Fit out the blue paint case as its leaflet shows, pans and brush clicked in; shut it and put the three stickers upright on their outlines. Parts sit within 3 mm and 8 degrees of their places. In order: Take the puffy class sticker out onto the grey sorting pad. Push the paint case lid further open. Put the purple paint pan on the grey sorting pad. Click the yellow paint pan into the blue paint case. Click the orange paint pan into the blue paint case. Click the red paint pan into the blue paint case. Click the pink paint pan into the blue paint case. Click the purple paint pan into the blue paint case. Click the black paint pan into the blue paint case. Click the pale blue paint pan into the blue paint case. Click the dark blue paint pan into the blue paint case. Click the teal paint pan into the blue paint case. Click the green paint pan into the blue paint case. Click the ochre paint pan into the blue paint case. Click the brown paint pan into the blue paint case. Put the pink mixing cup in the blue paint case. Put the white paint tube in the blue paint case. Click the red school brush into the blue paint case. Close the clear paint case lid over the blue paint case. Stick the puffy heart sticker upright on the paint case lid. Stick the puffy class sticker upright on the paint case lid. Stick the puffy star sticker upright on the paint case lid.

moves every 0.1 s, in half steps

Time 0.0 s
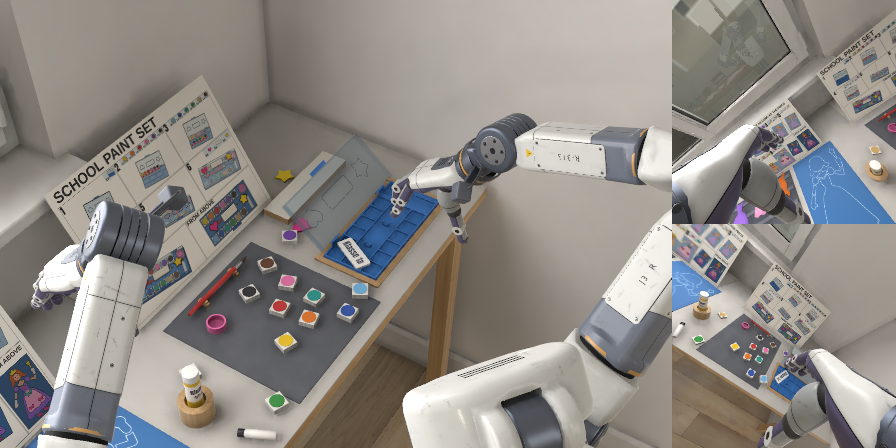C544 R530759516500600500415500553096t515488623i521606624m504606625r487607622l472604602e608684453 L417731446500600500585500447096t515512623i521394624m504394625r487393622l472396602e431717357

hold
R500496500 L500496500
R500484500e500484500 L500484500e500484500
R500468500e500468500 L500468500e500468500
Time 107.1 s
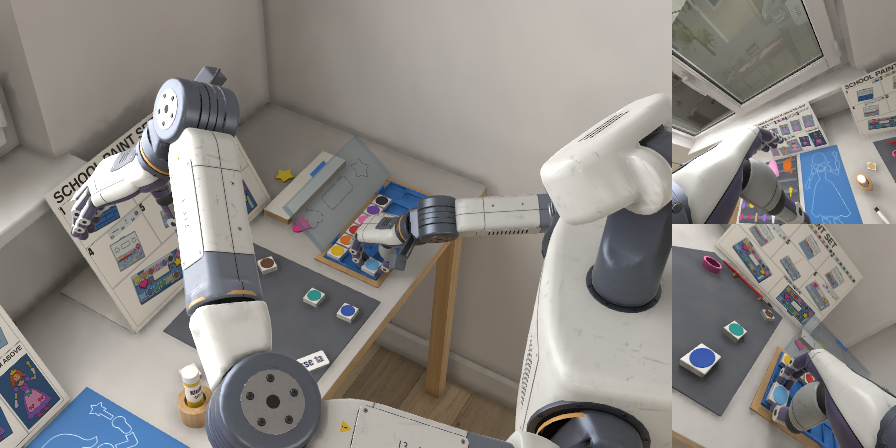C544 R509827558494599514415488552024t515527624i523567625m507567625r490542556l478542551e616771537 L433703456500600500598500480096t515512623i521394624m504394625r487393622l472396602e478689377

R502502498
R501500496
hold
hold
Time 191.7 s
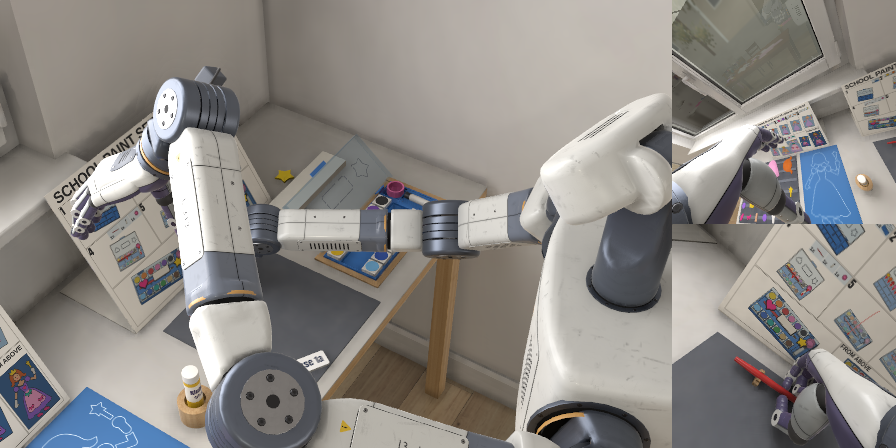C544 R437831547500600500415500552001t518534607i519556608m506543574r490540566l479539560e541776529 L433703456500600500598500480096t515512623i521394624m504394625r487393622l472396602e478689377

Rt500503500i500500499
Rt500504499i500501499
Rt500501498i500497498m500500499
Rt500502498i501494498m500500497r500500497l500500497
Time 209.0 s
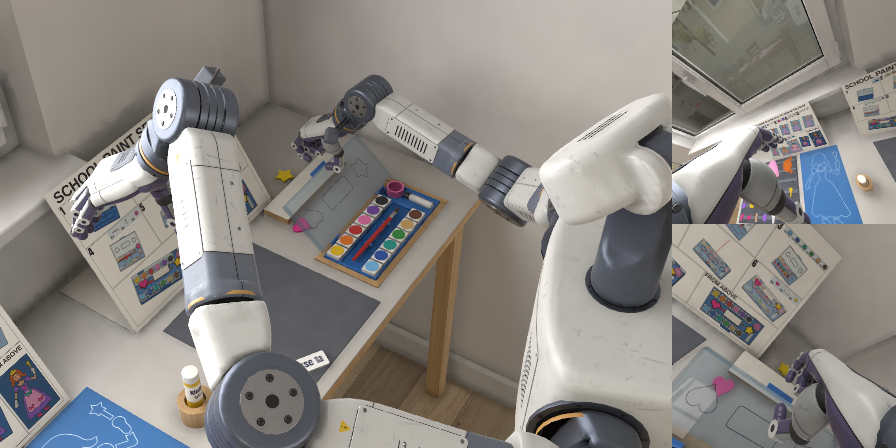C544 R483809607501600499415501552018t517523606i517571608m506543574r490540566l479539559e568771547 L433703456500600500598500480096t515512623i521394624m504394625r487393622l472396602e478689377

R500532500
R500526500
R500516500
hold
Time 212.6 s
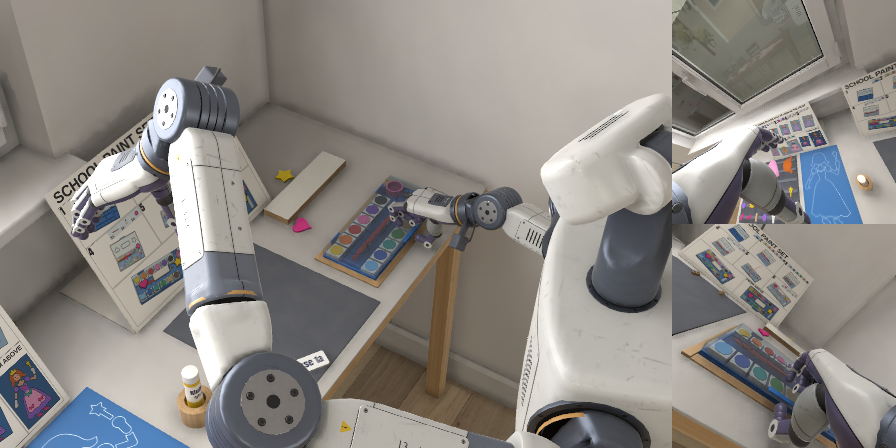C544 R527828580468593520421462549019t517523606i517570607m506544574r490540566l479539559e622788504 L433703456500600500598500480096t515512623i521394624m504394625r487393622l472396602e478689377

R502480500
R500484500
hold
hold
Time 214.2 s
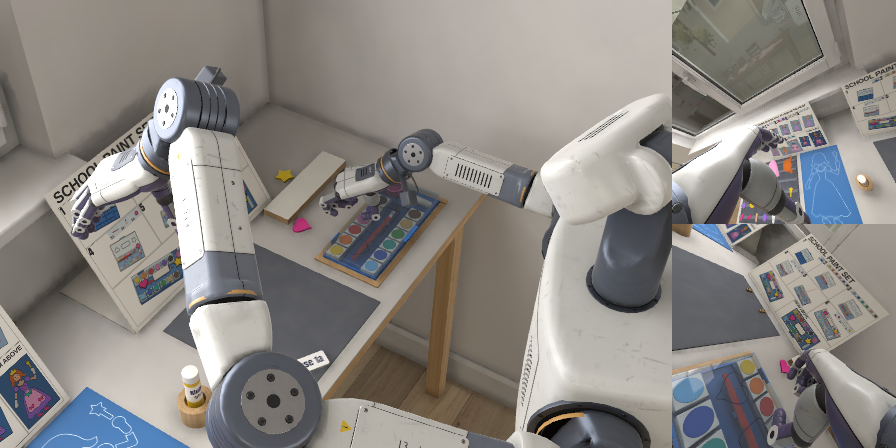C544 R496822585486598510401486498027t516517606i516576607m506544574r490540566l479539559e599776540 L433703456500600500598500480096t515512623i521394624m504394625r487393622l472396602e478689377

R433508511508468488500
R432508509508466488500
R434506508508468490500
R438508507508470492500
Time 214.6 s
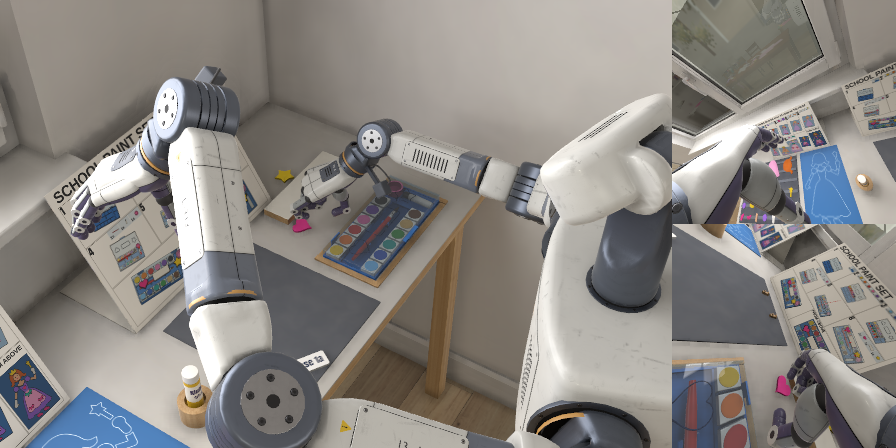C544 R482824587491599513404495474027t516517606i516576607m506544574r490540566l479539559e579772546 L433703456500600500598500480096t515512623i521394624m504394625r487393622l472396602e478689377

R442512508508472492500
R456520505507480494500
R472524502503486497500
R488518501502494498500
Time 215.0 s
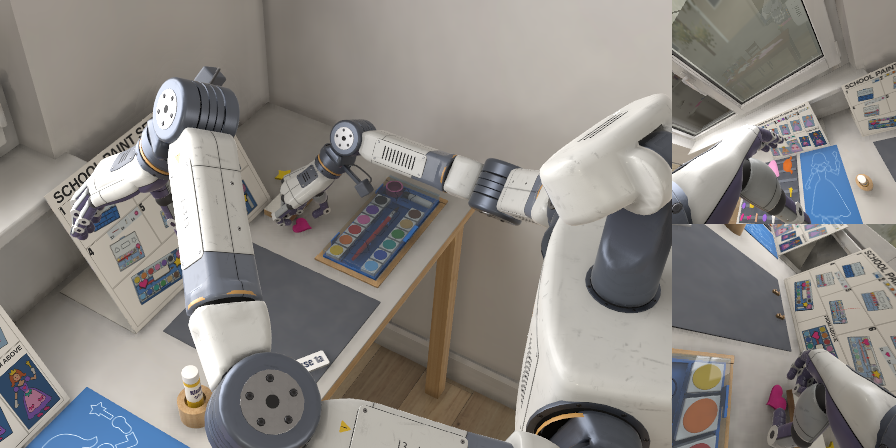C544 R474828588493599515408500460027t516517606i516576607m506544574r490540566l479539559e564770546 L433703456500600500598500480096t515512623i521394624m504394625r487393622l472396602e478689377

hold
R500500500
hold
R500502500
R500512502
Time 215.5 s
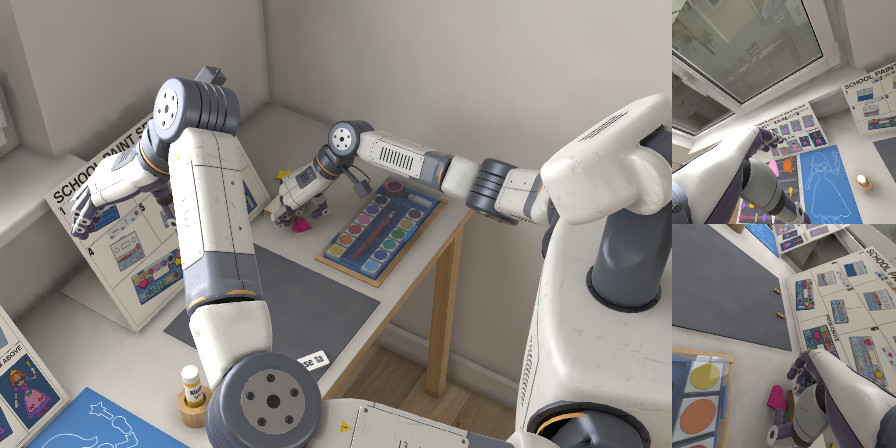C544 R474828589493599516408500461027t516517606i516576607m506544574r490540566l479539559e562770546 L433703456500600500598500480096t515512623i521394624m504394625r487393622l472396602e478689377

R499522504
R499524504
R498520502
R498514502
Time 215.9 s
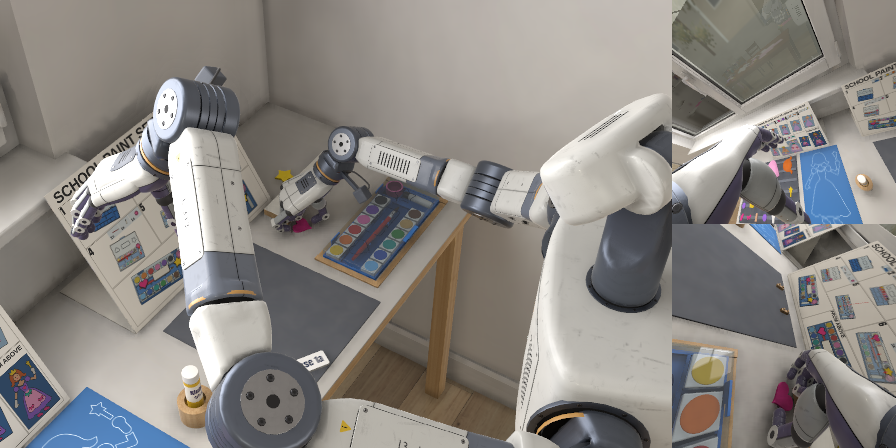C544 R474833589493599516408500461027t516517606i516576607m506544574r490540566l479539559e560770545 L433703456500600500598500480096t515512623i521394624m504394625r487393622l472396602e478689377

R500510502
R500506502
hold
Ri500500501
hold
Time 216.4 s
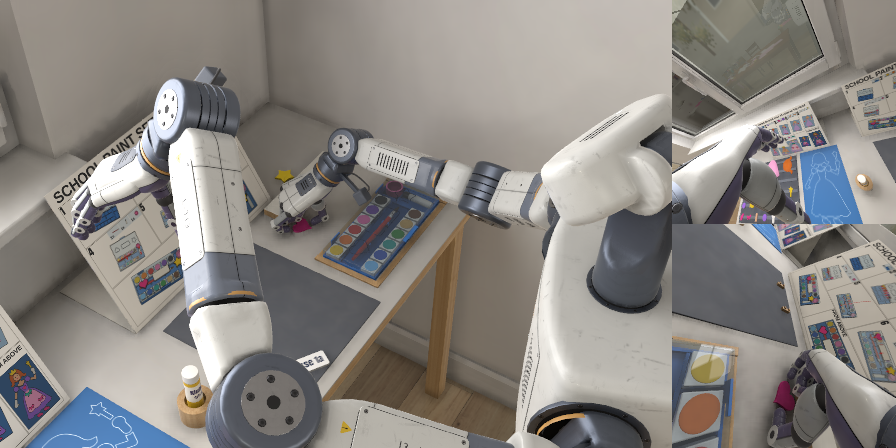C544 R473834589493598516408500461027t516517606i516576607m506544574r490540566l479539559e559770544 L433703456500600500598500480096t515512623i521394624m504394625r487393622l472396602e478689377

Rt501505500i500496501
hold
Ri501496501
Ri500496501
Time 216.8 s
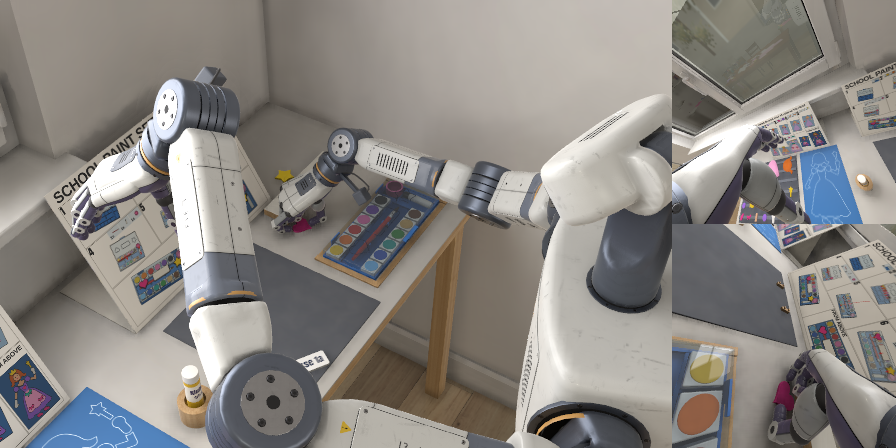C544 R473834590493598516408499461021t517522606i517572607m506544574r490540566l479539559e559770544 L433703455500600500598500480096t515512623i521394624m504394625r487393622l472396602e478689377

Rt500501500i500496501
Rt500501500i500496501
Rt500503500i500495501
Rt501504500
Rt500500499i500499500
Rt500503499i500497499m500500498r500501498l500500499
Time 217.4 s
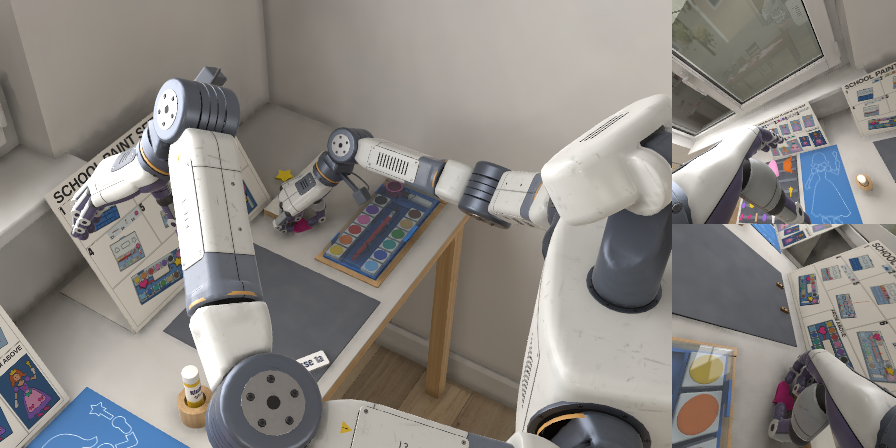C544 R473834590493598516408499461017t517524606i517569608m506544574r490540566l479539559e559770544 L433703455500600500598500480096t515512623i521394624m504394625r487393622l472396602e478689377

Rm500500497r500500497l500500497
Ri500496499m500500497r500500497
Rt501503499i501496499m500500497r500500497l500500498
Rl500501498
Rm500500498r500501498
hold
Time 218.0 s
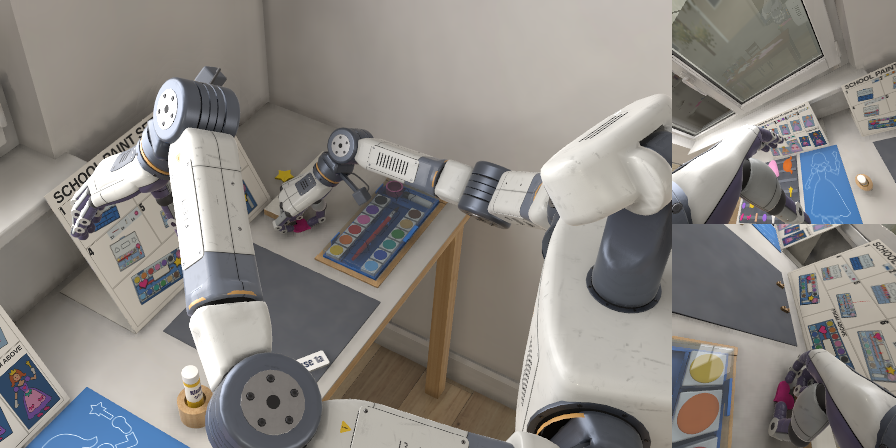C544 R473834590493598516408500461016t517525606i518568607m506544569r490541561l478540555e559770544 L433703456500600500598500480096t515512623i521394624m504394625r487393622l472396602e478689377

R502504500m500500499r500501499
R502500500i500496500m500500499r500501499
R502496500t500503500l501500499
R502490500i500496499m500500499r500500499
R505478497500502500500t500504499i501495499m500500499r500500499
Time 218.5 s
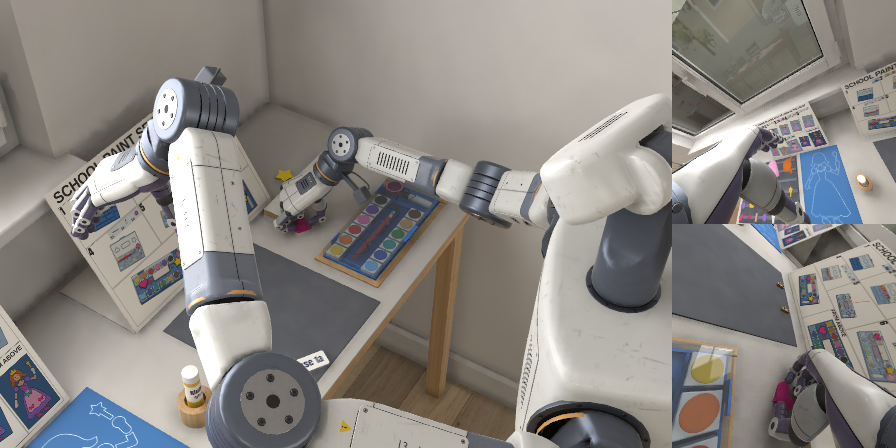C544 R473833590493599516408500461015t517525607i517567608m506544568r490542560l479540554e560770545 L433703456500600500598500480096t515512623i521394624m504394625r487393622l472396602e478689377

R514468491500504500500m500500499r500500499l500500499
R536468476500510500500t500505498i501495498m500500498r500501498
R559472459500514500500t500506498i501494498m500500497r500501497l500501498
R576478445500518500500
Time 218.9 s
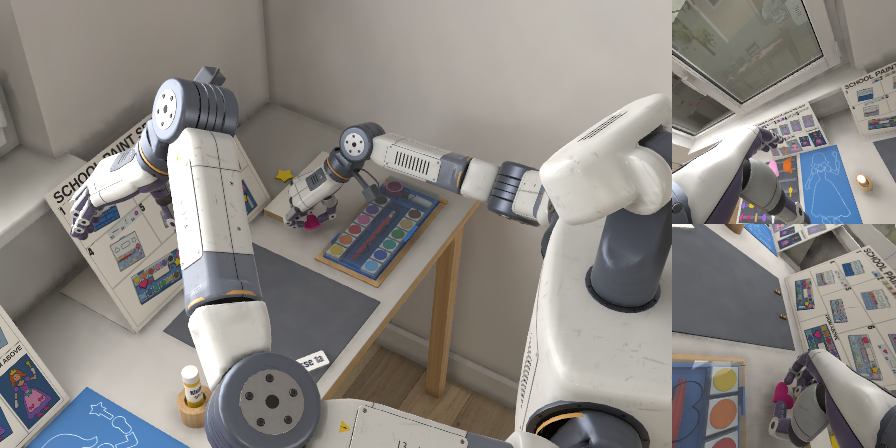C544 R481826585495598517406500467014t517526607i517567608m506544565r490542558l479541553e575772546 L433703456500600500598500480096t515512623i521394624m504394625r487393622l472396602e478689377

R582482437500518500500m500501498r499501498l500501498
R581486437498518500500e612500486
R574492443498516500500t500505498m500501499
R555506459498512500500
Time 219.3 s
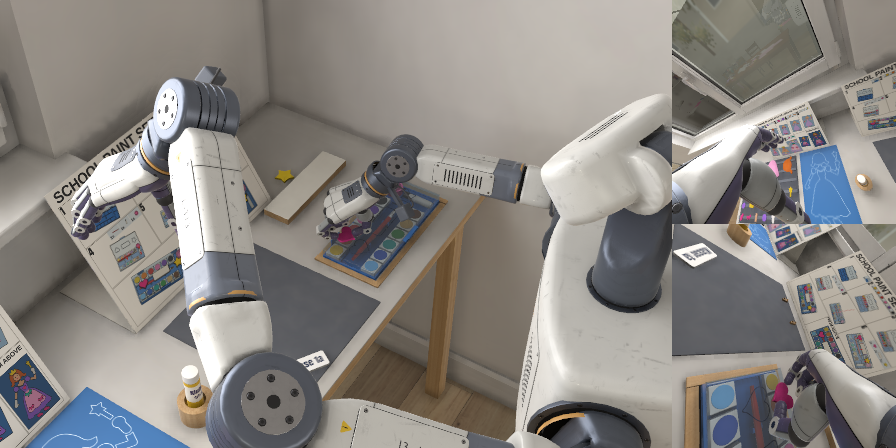C544 R498823572496598517402500480014t517526607i518566608m506545563r490543556l478542551e599772544 L433703456500600500598500480096t515512623i521394624m504394625r487393622l472396602e478689377

R533518474500508500500
R514516489
R503506497
hold
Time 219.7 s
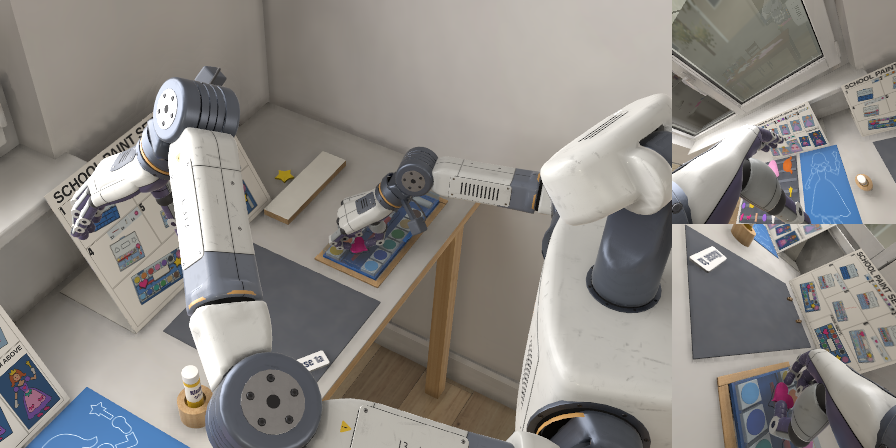C544 R502826568497598518401500483014t517527606i518566608m506545563r490543556l478542551e604773541 L433703456500600500598500480096t515512623i521394624m504394625r487393622l472396602e478689377

hold
R501502504498506498500
R501506506498512498500
R499508504
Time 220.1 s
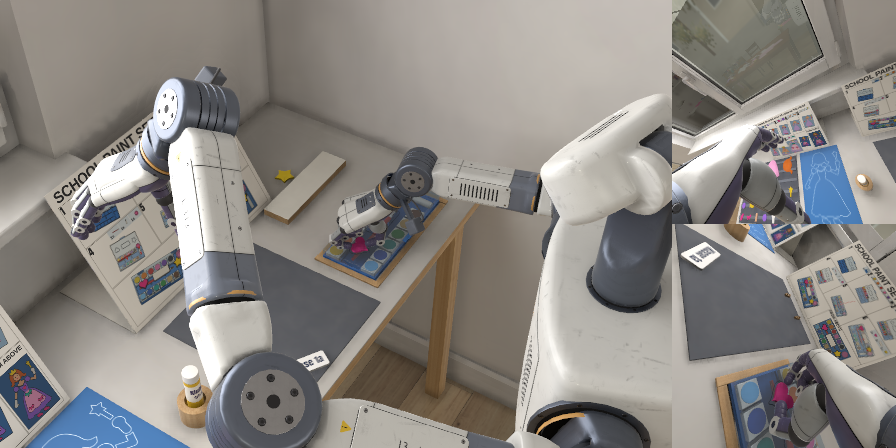C544 R502826569498599516401500488014t517527606i518566608m506545563r490543556l478542551e604773541 L433703456500600500598500480096t515512623i521394624m504394625r487393622l472396602e478689377

hold
R500504500
hold
hold
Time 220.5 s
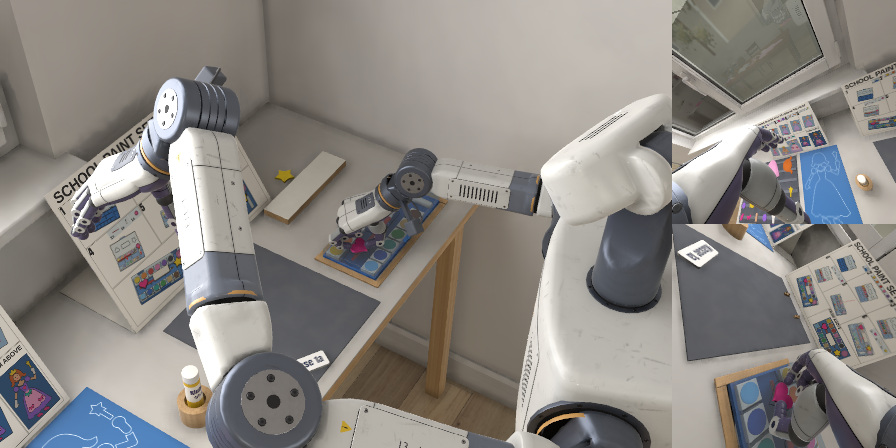C544 R502827569498599517401500489014t517527607i518565607m506545563r490543556l478542551e604774540 L433703456500600500598500480096t515512623i521394624m504394625r487393622l472396602e478689377

Rt500503499i500497499
Rt500501500i500499500
Rt500499500i500501500
Rt500496501i500503500
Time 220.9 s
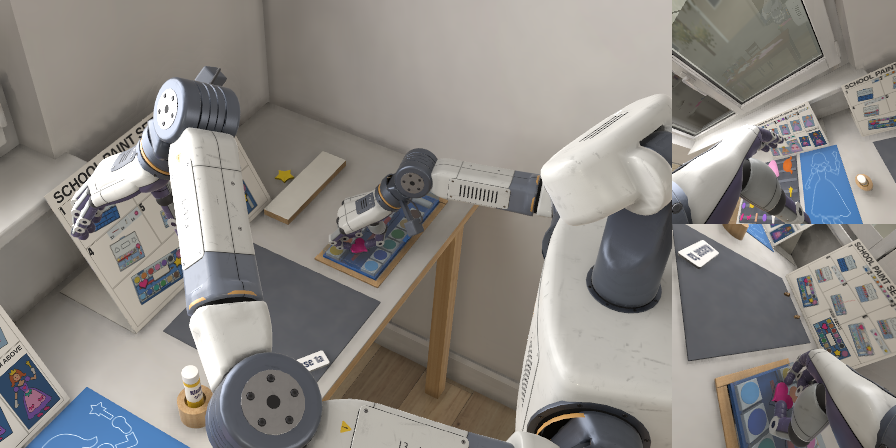C544 R502827569498599517401500489014t517526607i517566607m506545563r490543556l478542551e604774540 L433703456500600500598500480096t515512623i521394624m504394625r487393622l472396602e478689377

Rt500494500i500506500
Rt498492500i498511500m500499505r500498503l501498502
Ri499509500m500498507r500499503l501497503
R500498500t499497500i499504500m500498508r500498506l500499504
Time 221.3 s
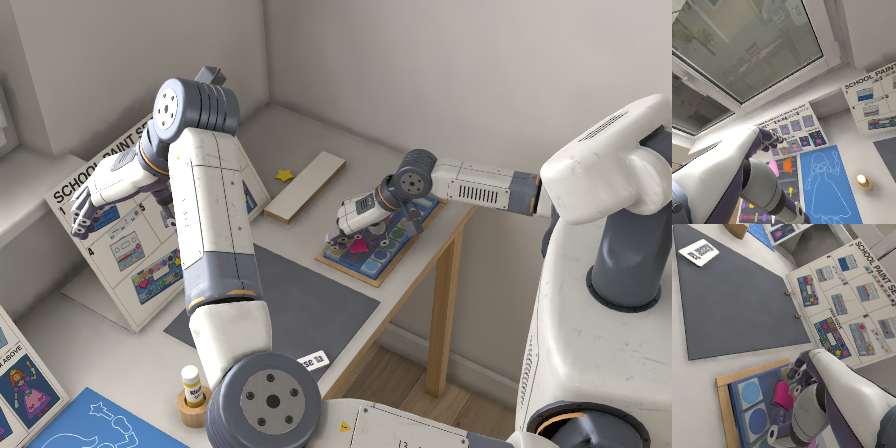C544 R502827569498599517401500488027t515518607i516577607m506544569r490541559l479539554e604774540 L433703456500600500598500480096t515512623i521394624m504394625r487393622l472396602e478689377

Rm500500506r500499505l500499503
Rr500500504
Rm500500502r500500502l501500502
Rm500500501r500500502l501500502
Rr500500502
Rl500500502
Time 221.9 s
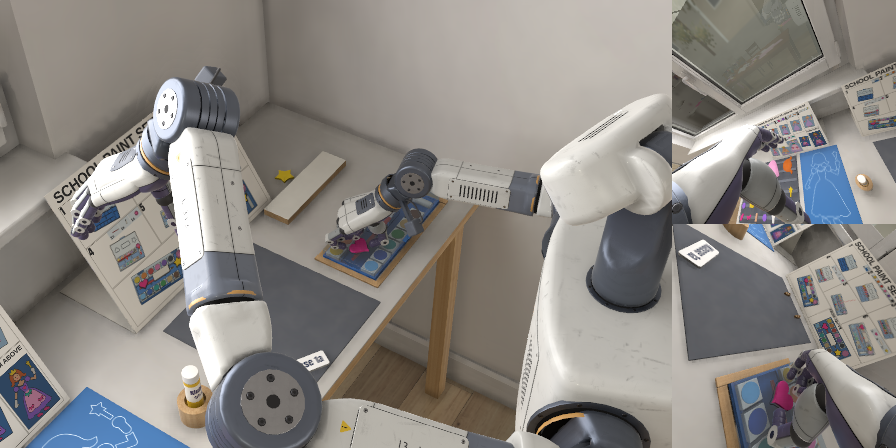C544 R502827569498599517401500488027t516518607i516576607m506544574r490541565l479539558e604774540 L433703456500600500598500480096t515512623i521394624m504394625r487393622l472396602e478689377

R498496502493502495500
R498492502484502491500
R497490505479500488500r500499500
R503490503479500486500
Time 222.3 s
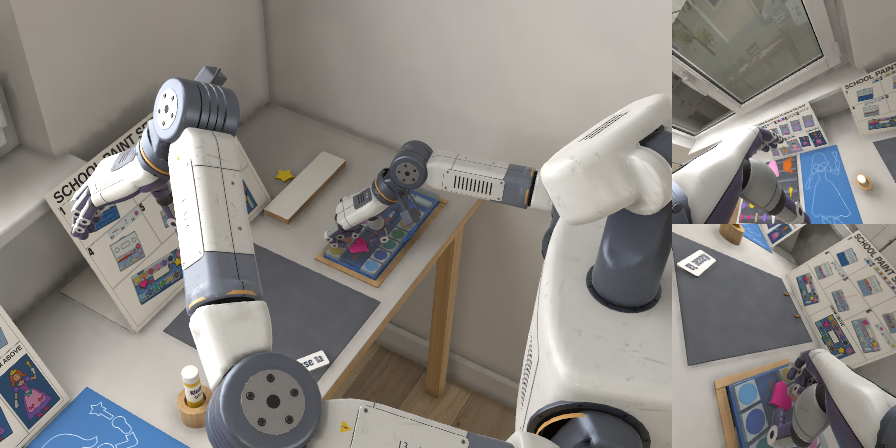C544 R502826569504600507401504489027t516518607i516576607m506544574r490541566l478539559e600772543 L433703456500600500598500480096t515512623i521394624m504394625r487393622l472396602e478689377

R534488505487502478500
R562490505498502470500
R548498504502500479500
R519506502
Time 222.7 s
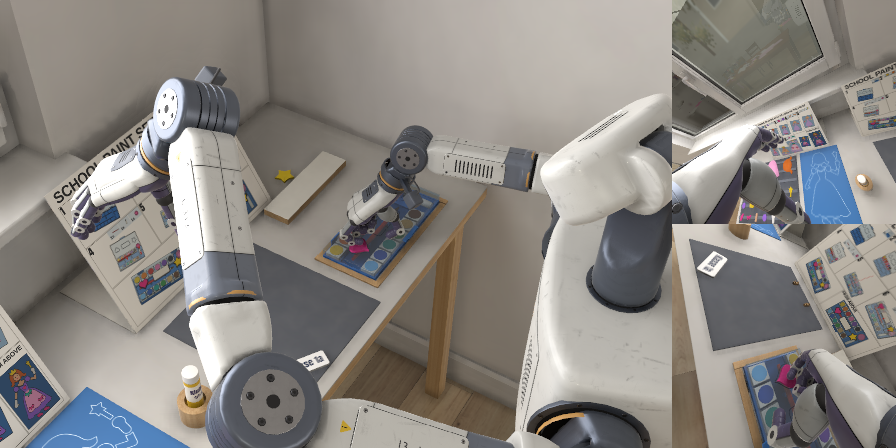C544 R511824570520598502403520489027t516518607i516576607m506544574r490540566l478539559e602766547 L433702456500600500598500480096t515512623i521394624m504394625r487393622l472396602e478689377

R502512500500500498500
R498510500
hold
R502506500
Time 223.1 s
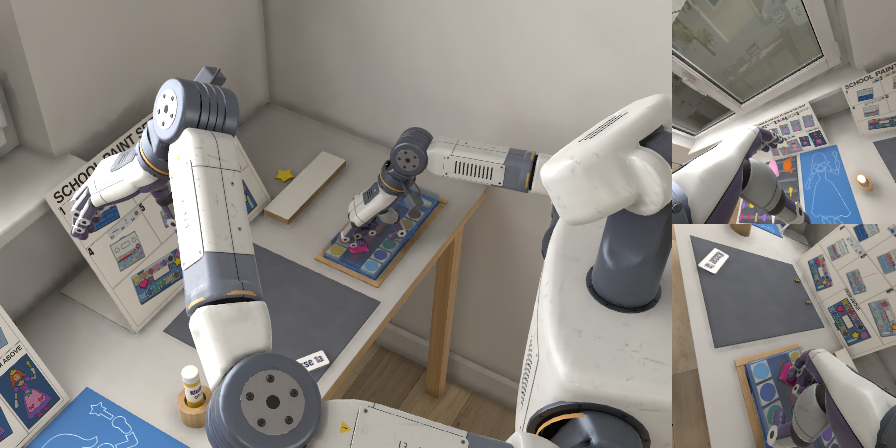C544 R512825570520598502403520489027t516518607i516575607m506544574r490540566l478539559e601767547 L433703455500600500598500480096t515512623i521394624m504394625r487393622l472396602e478689377

hold
Ri499502502
R500502498t501501500i500501502
R498484490500508498500
R491466477500516500500
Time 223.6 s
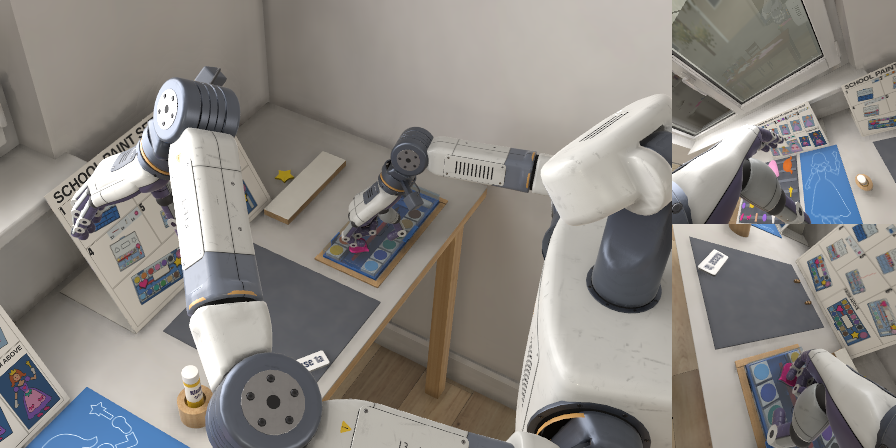C544 R512824569520598501402520491026t516518607i516576608m506544574r490540566l478539559e602766547 L433703456500600500598500480096t515512623i521394624m504394625r487393622l472396602e478689377

R483468459502526500500
R476484438500534500500i500499499
R472500428500538500500
R470506427500538498500
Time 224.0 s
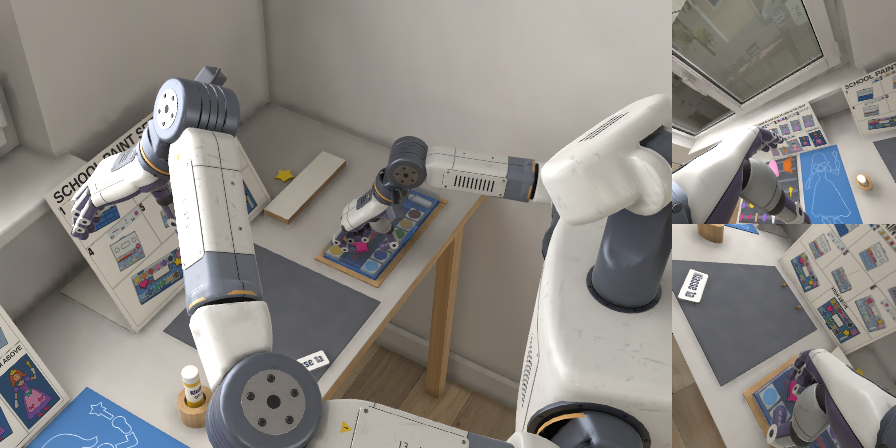C544 R507820558520598497403520514026t517518607i516575608m506544574r490540566l478539559e602770544 L433703456500600500598500480096t515512623i521394624m504394625r487393622l472396602e478689377

R469506425500538500500
R469506425500538500500
R472506426500538500500
R472506426500540500500
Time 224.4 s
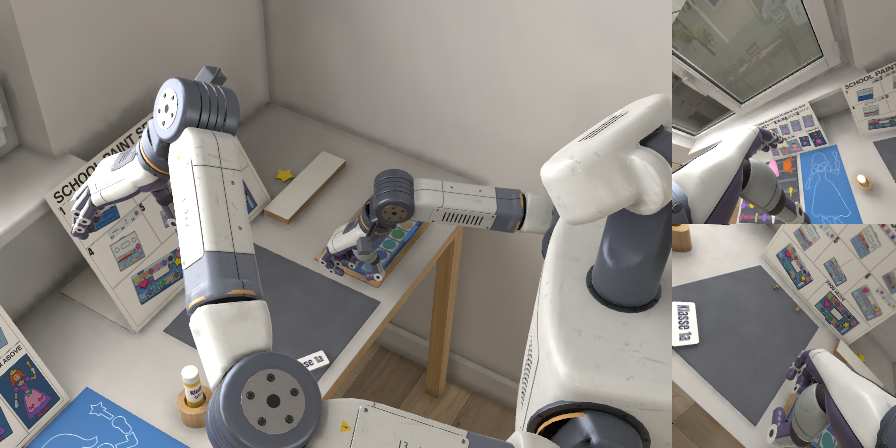C544 R500821542519598492411521540026t517518607i516575608m506544574r490540566l478539559e595780537 L433703456500600500598500480096t515512623i521394624m504394625r487393622l472396602e478689377

R472506426500538502500
R472506426503538505500
R474506428506538507500
R476506429508536508500
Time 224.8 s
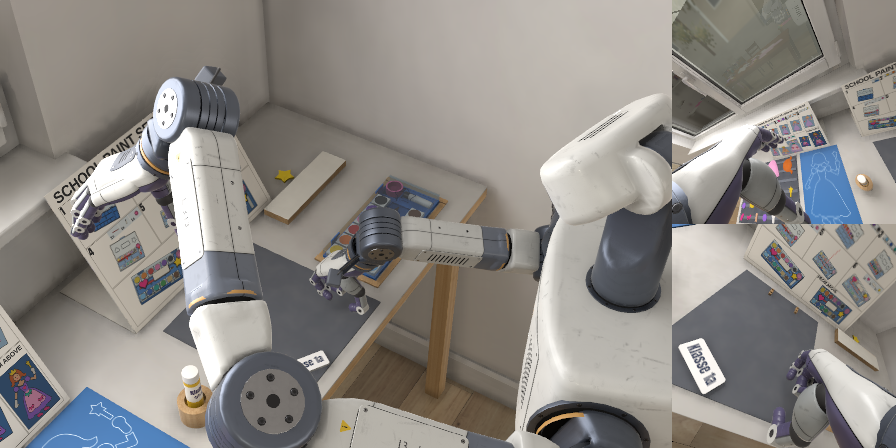C544 R494823526512599489426517565026t517518607i516575608m506544574r490540566l478539559e587790525 L433703456500600500598500480096t515512623i521394624m504394625r487393622l472396602e478689377

R477504433510534510500
R475506434512534510500
R475508434512534510500
R479510439512532508500
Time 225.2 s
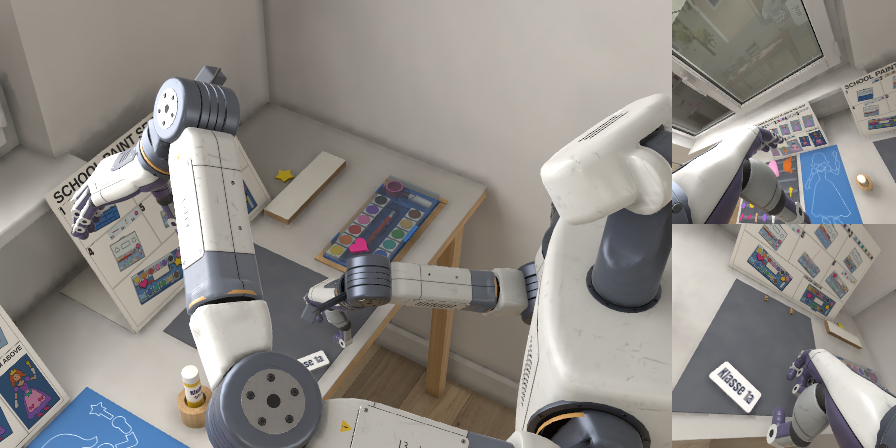C544 R489824512503600495444506582026t517518607i516575608m506544574r490540566l478539559e580798511 L433703456500600500598500480096t515512623i521394624m504394625r487393622l472396602e478689377

R483516452510524506500
R489524468507516503500
R495518487
hold
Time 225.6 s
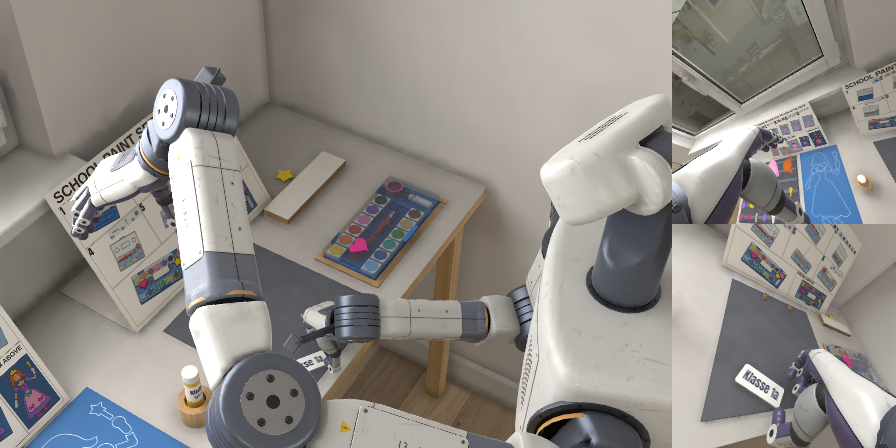C544 R486827505500600500455500589026t517518607i516575608m506544574r490540566l478539559e576800502 L433703456500600500598500480096t515512623i521394624m504394625r487393622l472396602e478689377

hold
hold
R500512500
R498524500
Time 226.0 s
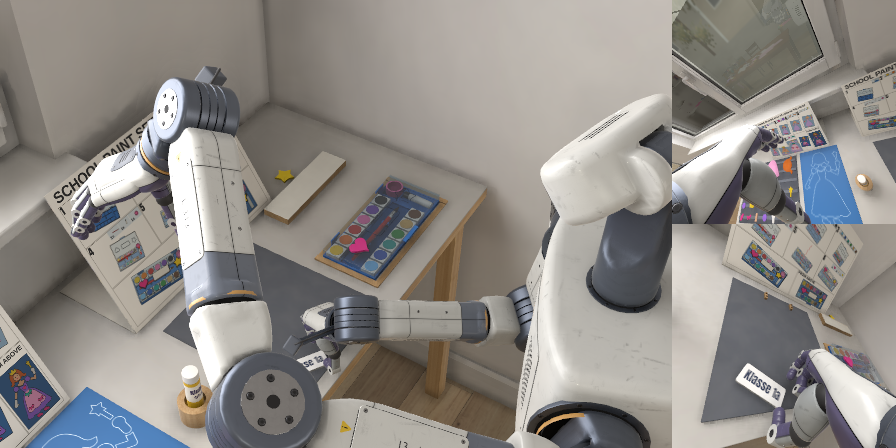C544 R486829505500600500455500589026t517518607i516575608m506544574r490540566l478539559e576800502 L433703456500600500598500480096t515512623i521394624m504394625r487393622l472396602e478689377

R498528500
R498522500
R500516500
R500510500
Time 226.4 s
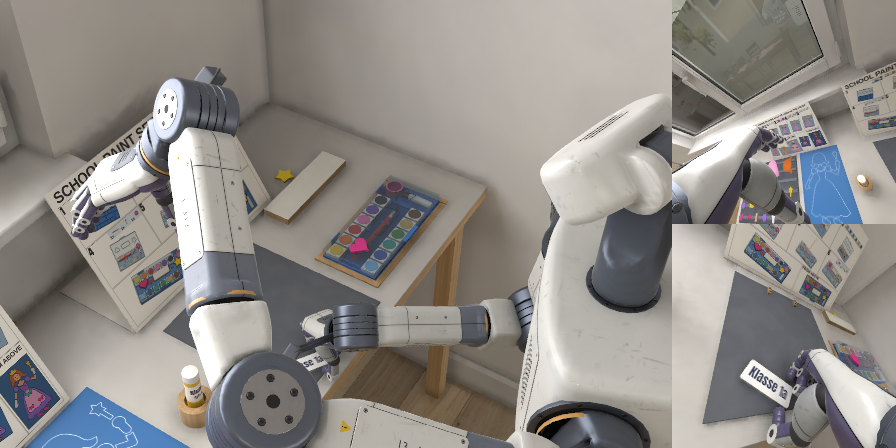C544 R486833505500600500455500589026t517518607i516575607m506544574r490540566l478539559e577801502 L433703456500600500598500480096t515512623i521394624m504394625r487393622l472396602e478689377

hold
R502506500500500500500
hold
Rt499500500
Rt500505500i500496501
hold
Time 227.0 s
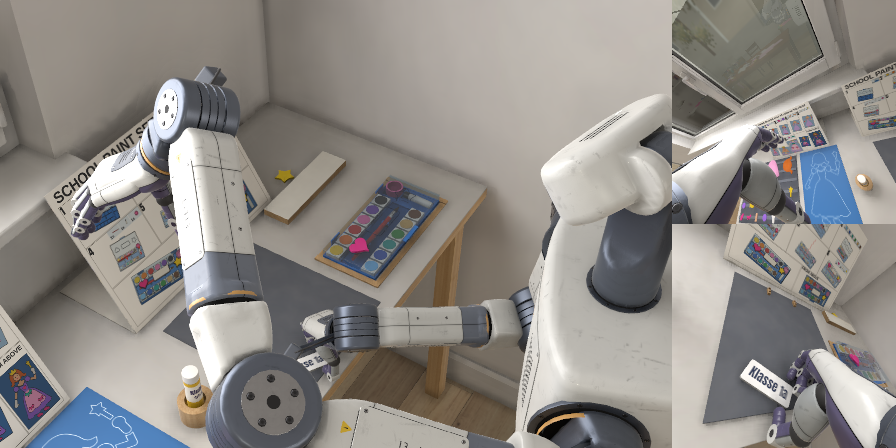C544 R486833505500600500455500589025t516519606i516575607m506544574r490540566l478539559e577801501 L433703456500600500598500480096t515512623i521394624m504394625r487393622l472396602e478689377

Ri500495501
Ri500495500
Rt500496500i501495500
Ri501495500
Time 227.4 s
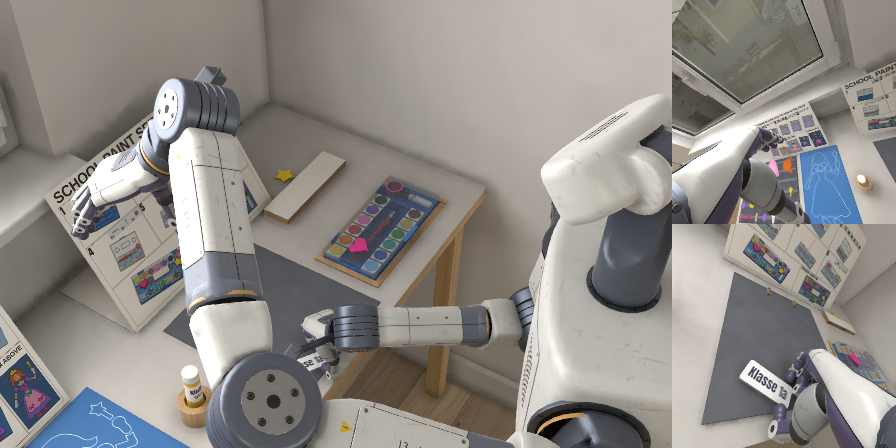C544 R486833505499600500455499589019t517522606i517571607m506544574r490540566l478539559e577801502 L433703456500600500598500480096t515512623i521394624m504394625r487393622l472396602e478689377

Ri501495500
hold
Ri500496501
Rt500499500i500500501
Rt500505499i500495498m500500499r500500499l500500499
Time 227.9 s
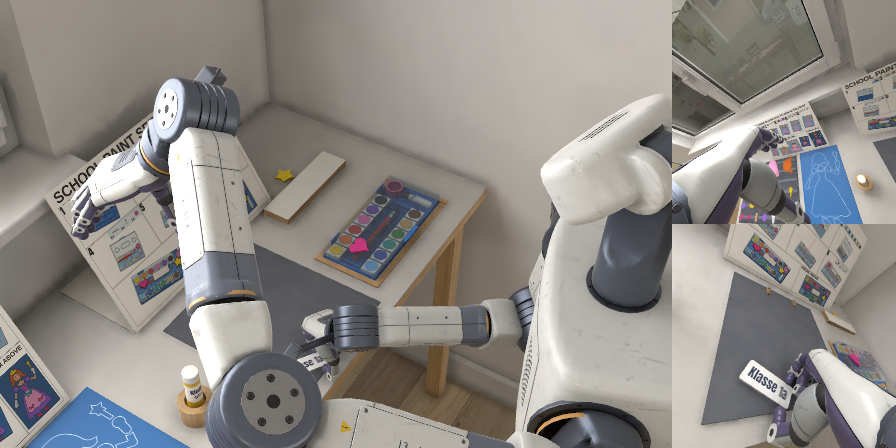C544 R486833505500600500455500589020t517520606i518567607m506544574r490540566l478539559e577801502 L433703456500600500598500480096t515512623i521394624m504394625r487393622l472396602e478689377

Rt501512497i502490495m500500497r500500497l501500498
Rt501515496i502486494l501501497
Rm500500497r500500497
Rt501514496i503484494m500500497r500500497l501500498
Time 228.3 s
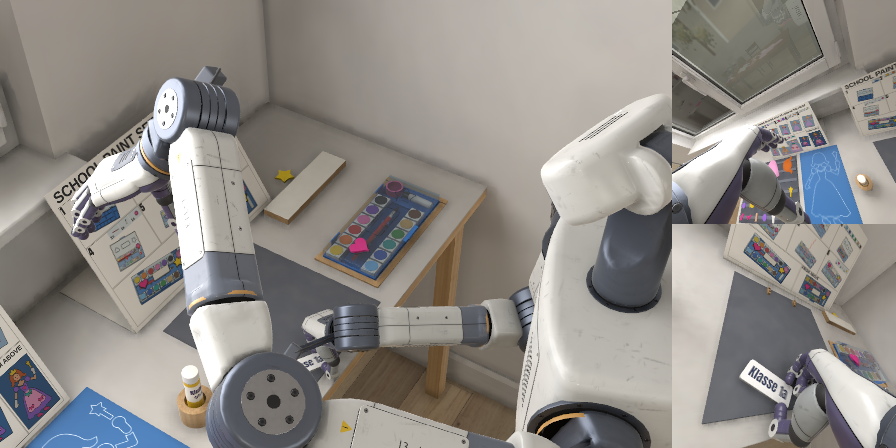C544 R486833505500600500455500589016t517524606i517566607m506544570r490540562l479540556e577801502 L433703456500600500598500480096t515512623i521394624m504394625r487393622l472396602e478689377

Ri503484493m500500497r500500497l500500498
Rm500500497r500500497l500500498
Rm500500497r500501497l500500498
R500504498
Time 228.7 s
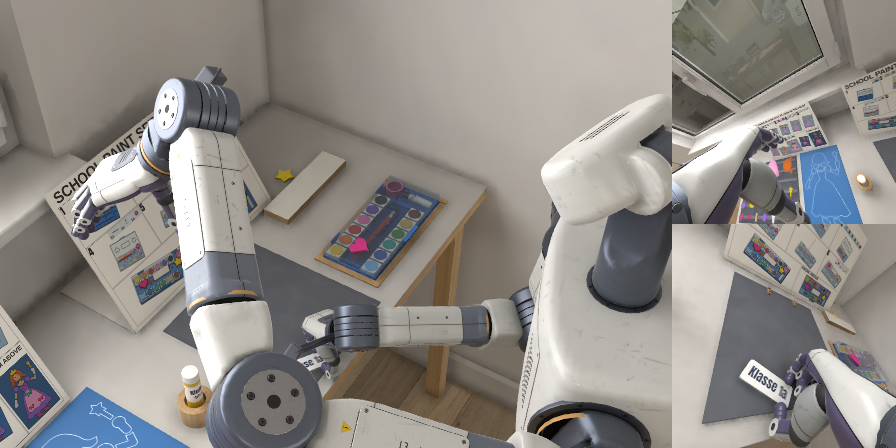C544 R486833505500600500455500589015t517525607i518566608m506544566r490540559l479540553e577801502 L433703456500600500598500480096t515512623i521394624m504394625r487393622l472396602e478689377

R500502498m500500497r500501498l500501498
R500500498
R500496498
R500492498t501513494m500501498r500501499l500501499
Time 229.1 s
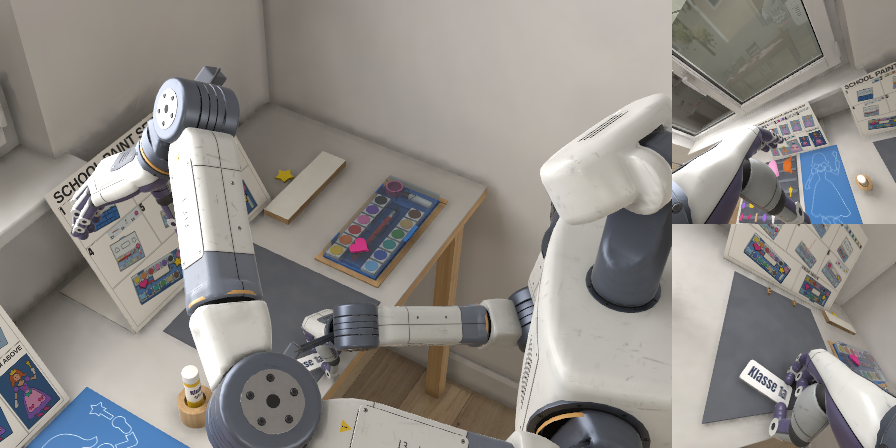C544 R486833505500600500455500589015t517525607i517566608m506544564r490541557l478541552e577801501 L433703456500600500598500480096t515512623i521394624m504394625r487393622l472396602e478689377

R500490498
R498488498
R498486498i503483491r499501499
R495486497
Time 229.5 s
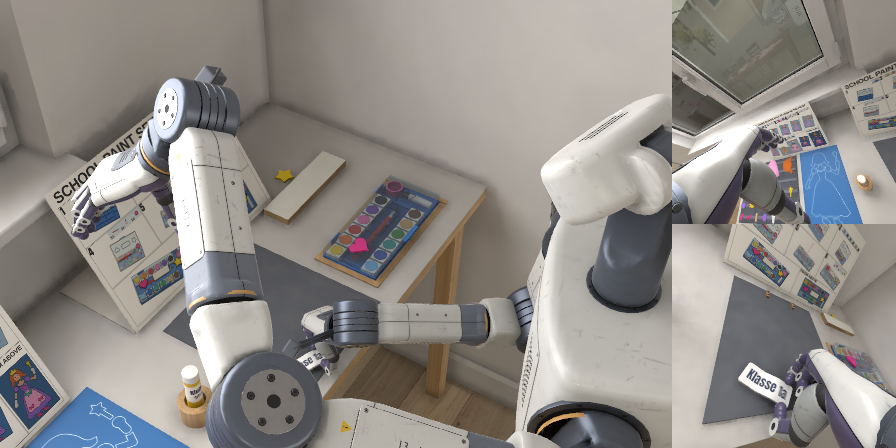C544 R485830505500600500454500589016t517525607i517566608m506545562r490542556l478542551e576801502 L433703456500600500598500480096t515512623i521394624m504394625r487393622l472396602e478689377

R495484497
R495482497
R493480495
R489476494
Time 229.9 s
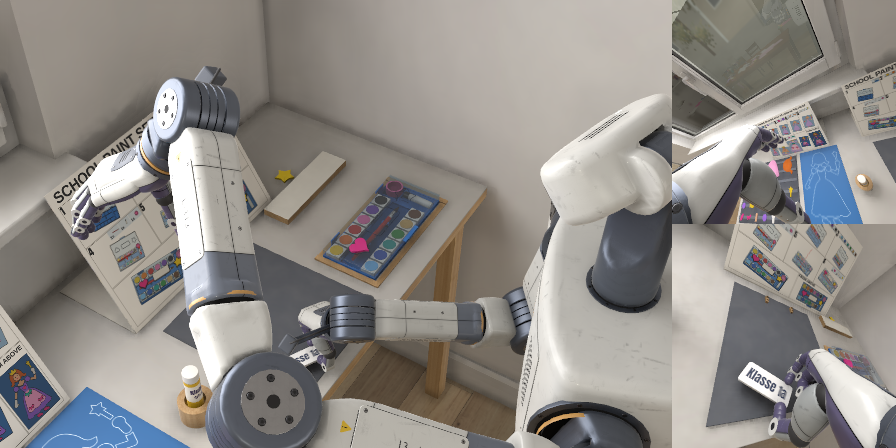C544 R484826504500600500455500589016t517525607i517566608m506545562r489542556l478542551e574801501 L433703456500600500598500480096t515512623i521394624m504394625r487393622l472396602e478689377

R486472493
R482470492e469496501
R480466492e468494503
R494466511500496500500
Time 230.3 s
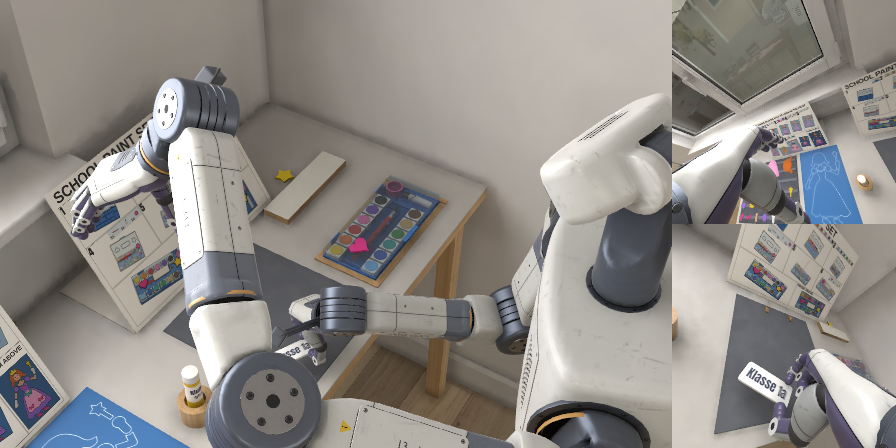C544 R480819502500600500454500589016t517525607i517566608m506545562r489542556l478542551e568800501 L433703456500600500598500480096t515512623i521394624m504394625r487393622l472396602e478688377

R510470535498492502500
R527482566498488502500
R538494588498486502500
R542500599497484503500
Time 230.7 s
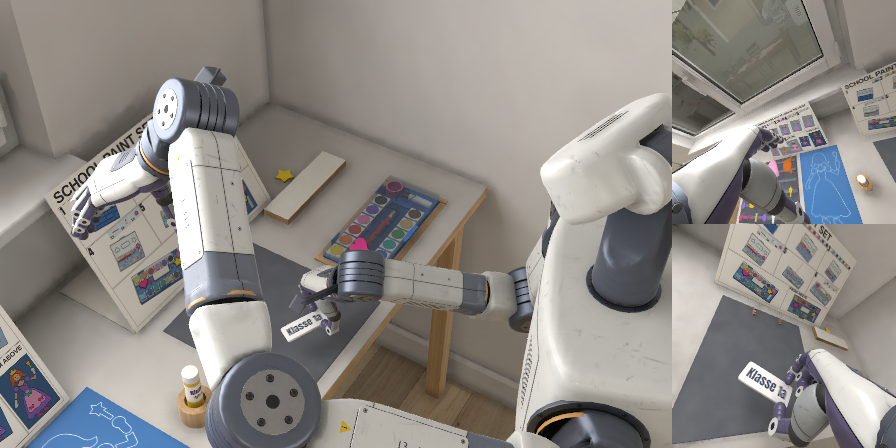C544 R486816517498600499446500584016t517525607i517566608m506545562r489542556l478542551e576798510 L433703456500600500598500480096t515512623i521394624m504394625r487393622l472396602e478689377

R543502601497482505500e579470571
R543502601497482505500e581462570
R541502602497484505500e577458561
R541502602499484504500
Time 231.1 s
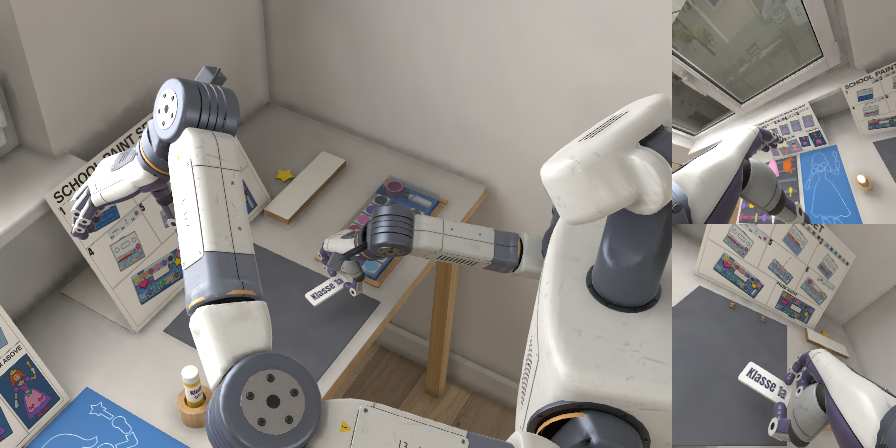C544 R495817539496600496436500577016t517525607i517566608m506545562r489542556l478542551e592790524 L433703456500600500598500480096t515512623i521394624m504394625r487393622l472396602e478689377

R543504601498484502500
R543504601497482503500
R543502601497482505500
R543502601497484505500
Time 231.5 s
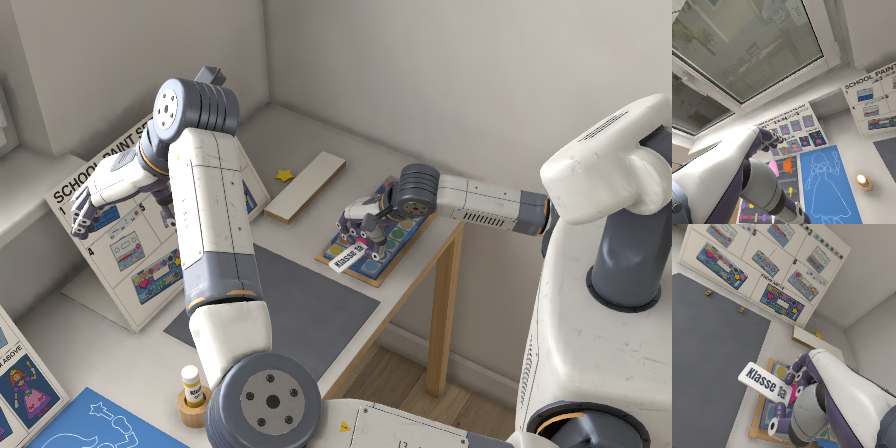C544 R504817561494600493426500568016t517525607i517566608m506545562r489542556l478542551e606779534 L433703456500600500598500480096t515512623i521394624m504394625r487393622l472396602e478689377

R540502600497484503500
R541504602497484503500
R541504602497484503500
R540504598498484502500
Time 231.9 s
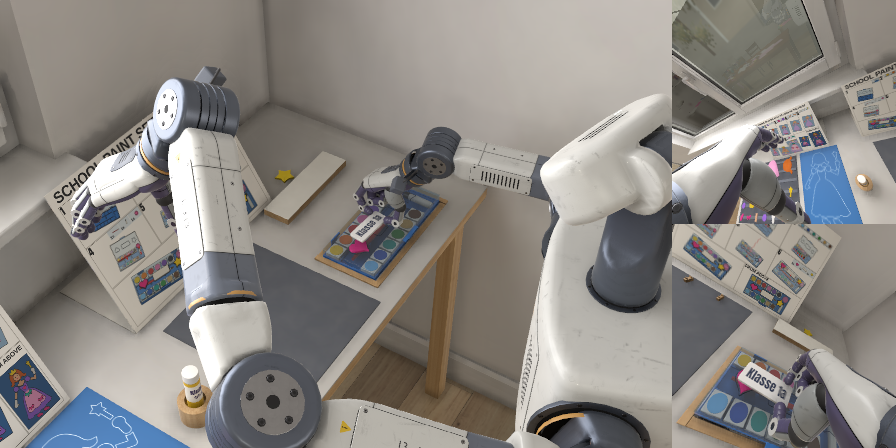C544 R513818582493599490419501558016t517525607i517566608m506545562r489542556l478542551e612769541 L433703456500600500598500480096t515512623i521394624m504394625r487393622l472396602e478689377

R535506586498486502500
R528516562498490502500
R516522537498494502500
R508516517
